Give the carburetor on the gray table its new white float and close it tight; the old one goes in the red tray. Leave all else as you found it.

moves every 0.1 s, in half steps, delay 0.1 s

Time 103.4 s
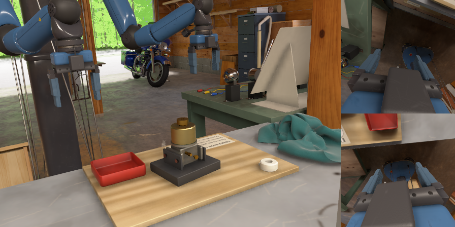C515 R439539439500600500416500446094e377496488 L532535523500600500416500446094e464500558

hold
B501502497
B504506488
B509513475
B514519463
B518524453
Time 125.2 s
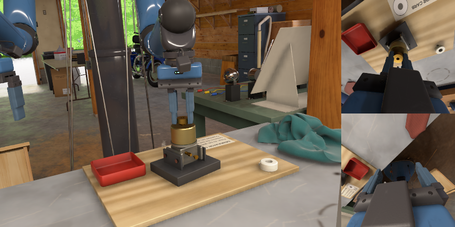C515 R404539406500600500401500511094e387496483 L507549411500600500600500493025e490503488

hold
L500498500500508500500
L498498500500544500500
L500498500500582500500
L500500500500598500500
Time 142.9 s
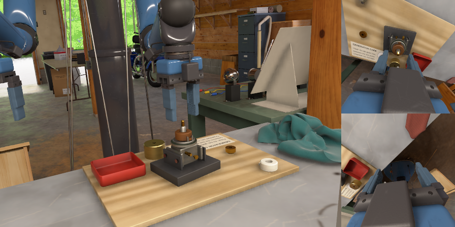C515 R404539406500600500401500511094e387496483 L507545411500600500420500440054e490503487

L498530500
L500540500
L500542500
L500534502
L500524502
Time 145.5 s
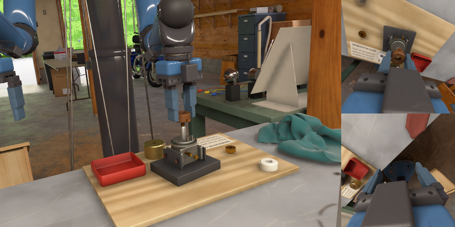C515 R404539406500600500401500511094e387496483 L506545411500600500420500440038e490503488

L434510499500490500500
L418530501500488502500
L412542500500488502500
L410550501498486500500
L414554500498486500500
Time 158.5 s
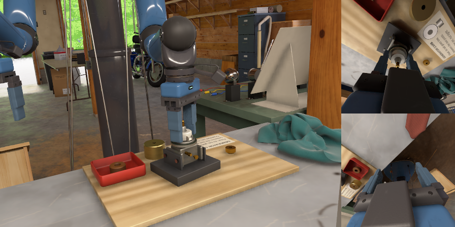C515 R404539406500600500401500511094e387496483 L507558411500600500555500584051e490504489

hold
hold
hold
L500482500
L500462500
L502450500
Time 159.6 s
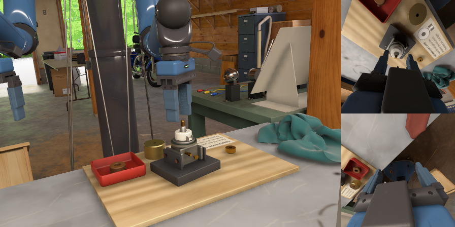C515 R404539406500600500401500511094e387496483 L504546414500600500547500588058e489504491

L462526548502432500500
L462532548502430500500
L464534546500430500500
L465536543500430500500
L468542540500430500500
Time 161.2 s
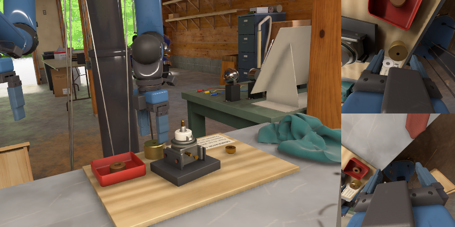C515 R404539406500600500401500511094e387496483 L487567435500600500438500579074e485507515

L498532500
L500526500
L500518500498500500500
L500508500
hold
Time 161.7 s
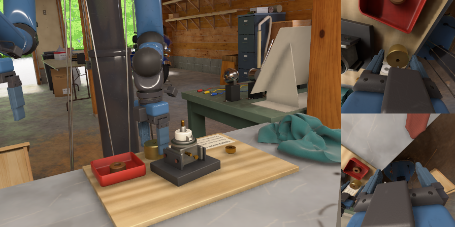C515 R404539406500600500401500511094e387496483 L487574435500600500438500579074e485507515

hold
L500500500500500500478
hold
hold
hold
hold
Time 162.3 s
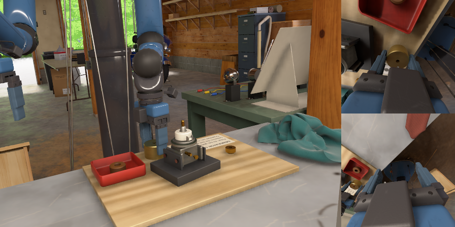C515 R404539406500600500401500511094e387496483 L487575435500600500438500579058e485507515

hold
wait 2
L500482500500498500500
L502462500500492500500
L507442494500474500500
L511428487500452500500
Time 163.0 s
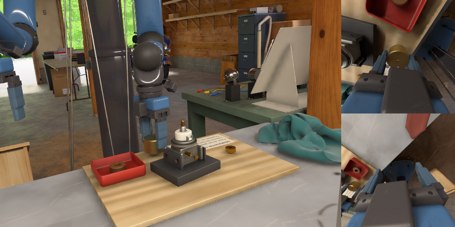C515 R404539406500600500401500511094e387496483 L487569435500600500434500575057e485507515

L517422477502440500500
L526424469502436501500
L532430460500434502500
L536438454500432500500
L541444449502432500500
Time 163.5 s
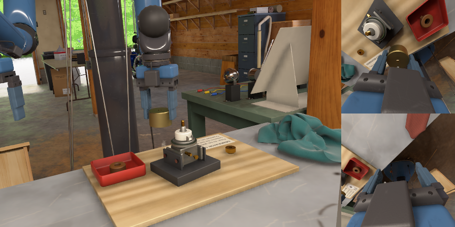C515 R404539406500600500401500511094e387496483 L494548427499600500403499525057e485507506

L545454446502434500500
L544468444500440500500
L539484450500450500500
L529502464500468498500
L516514482498486499500
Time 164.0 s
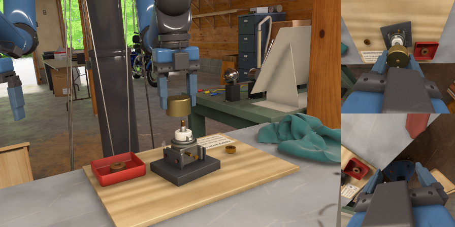C515 R404539406500600500401500511094e387496483 L505540412499600501405499470057e490503488

L504510493
L500502500
hold
L500500500
hold
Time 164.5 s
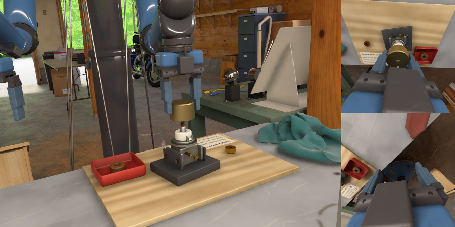C515 R404539407500600500401500511094e387496483 L507542411500600499406500467057e491503487

L500506500
L500514500
L500522500
L500526500
L499526502
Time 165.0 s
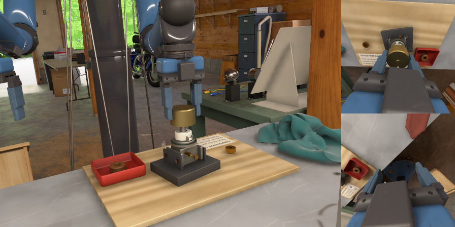C515 R404539406500600500401500511094e387496483 L507546411500600500406500467057e491503487

L500526500
L500524500
L500520502
L500516500
L500516500
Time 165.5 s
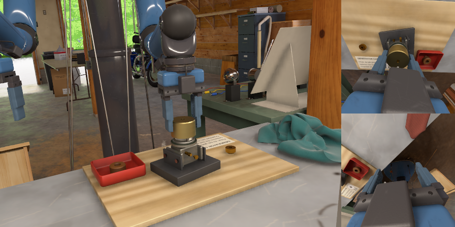C515 R404539406500600500401500511094e387496483 L507552411500600500406500467057e490504489

L498514500
L499512502
L500508502
hold
hold
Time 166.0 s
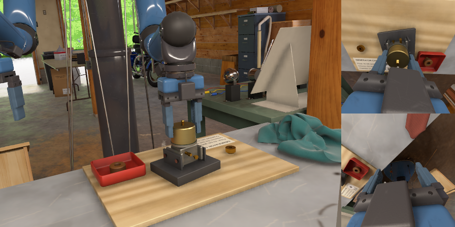C515 R404539406500600500401500511094e387496483 L507556411500600500406500467057e490504489

hold
L500502500502500500514
hold
hold
hold
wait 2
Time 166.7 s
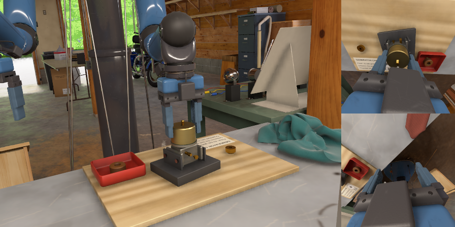C515 R404539407500600500401500511094e387496483 L507556411500600500406500467057e490504489

hold
hold
hold
hold
hold
hold
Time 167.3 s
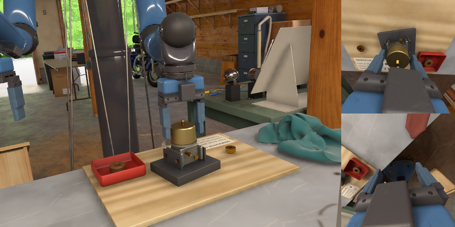C515 R404539406500600500401500511094e387496483 L507556411500600500406500467071e490504489

L500480500
L500460500
L502448501
L508446506500496500473
L523460517500482500500
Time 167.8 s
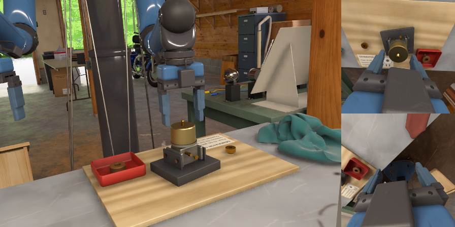C515 R404539406500600500401500511094e387496483 L507547411500600500406500467071e490503488

L542480529500466500500
L557506542500450500500
L567524548500436500500
L569536547500430500500
L565546548500430500500
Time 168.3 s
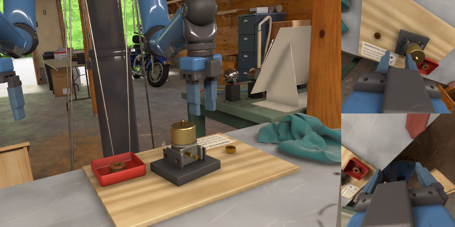C515 R404539406500600500401500511094e387496483 L521547421500600500430500429044e493505493

L560556543500430500500
L552562539501432498500
L545566533501436498500
L535568527500440498500
L520558516500460498500
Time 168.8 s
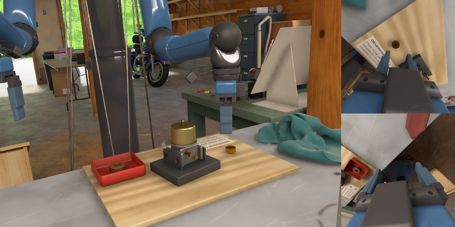C515 R404539406500600500401500511094e387496483 L536564432500600500488500401044e494506499

L508542508500482500500
L503520503
L500504500
hold
hold
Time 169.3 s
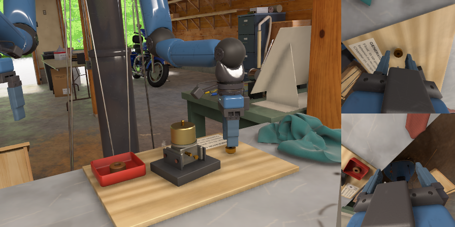C515 R404539406500600500401500511094e387496483 L538571433500600500501500400044e494506500

L500514500
L500528500
L500530500
L500524500
L500512500
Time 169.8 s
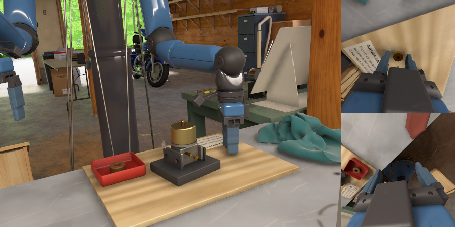C515 R404539406500600500401500511094e387496483 L538577433500600500501500400044e495506499

hold
hold
L498498500500500500472
hold
L500500500
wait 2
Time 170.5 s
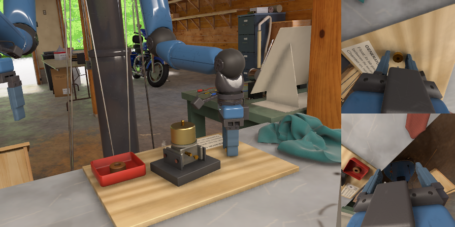C515 R404539406500600500401500511094e387496483 L538578433500600500501500400044e495506499

hold
hold
hold
hold
hold
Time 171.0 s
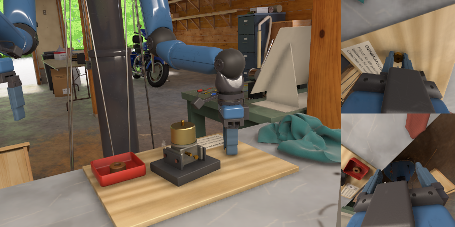C515 R404539406500600500401500511094e387496483 L538578433500600500501500400026e495506499

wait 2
L498480499500498498500
L493460496500492498500
L480444486500470500500
L468434477500448502500
L458432471500436500500
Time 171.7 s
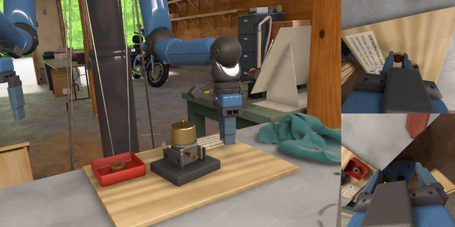C515 R404539406500600500401500511094e387496483 L535568431500600500518500402026e494506500

L451436466500432500500
L448440463500430502500
L446442461500430502500
L443446458498430500500
L440450457498430500500
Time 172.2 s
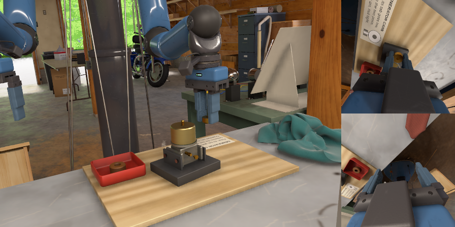C515 R404539406500600500401500511094e387496483 L521551421500600500574500433026e492505495

L443460458500436502500
L448472461500446502500
L461494474500466500500
L478510485500486500500
L492508494
